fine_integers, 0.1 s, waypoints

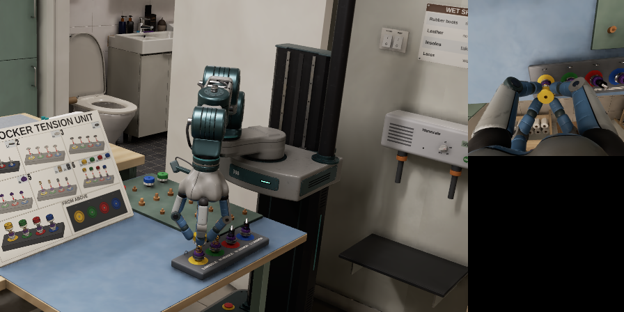R 662 233 90, 0 0 -100, -63 78 0, 27, tips 0 -23 157, 23 0 157, 0 22 157, -23 0 157. Base. Camera 1753 1059 722, -78 -54 -31, -59 80 9
66174,23320,8988,10502,-29591,37,2680,0,-2339,15682,2289,0,15706,0,2241,15736,-2287,0,15738,0,0,0

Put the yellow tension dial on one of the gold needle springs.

66174,23320,8588,10500,-29593,36,1261,0,-1966,15581,1596,0,15408,0,1467,15407,-1557,0,15432,4,-2,-5
